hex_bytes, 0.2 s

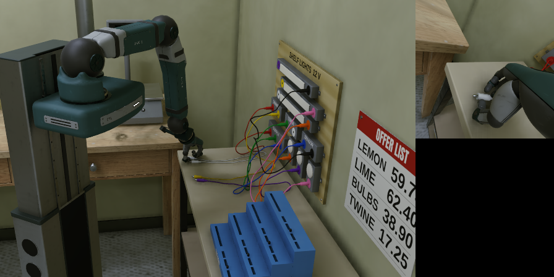R -46 858 1705, -9 99 8, 69 0 72, 11, tips 18 29 106, 18 65 108, 7 44 74. Base. Camera 854, 1 41 91, 100 -2 0

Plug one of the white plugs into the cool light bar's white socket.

800800800800800800EDE8008328008107BF7FB800800800800800800
